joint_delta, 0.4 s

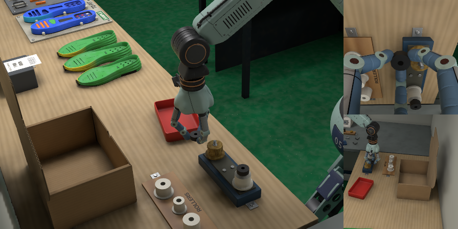R joints 8 24 91 2 56 -160, 502 -75 102, -1 0 -100, -87 49 1, 24, tips 0 -21 146, 18 10 146, -16 10 146. Torso joints 234. Camera 953 822 876, -33 -75 -57, -90 44 -7

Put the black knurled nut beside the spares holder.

R517596427506475578486t500510496i486493493m511494494
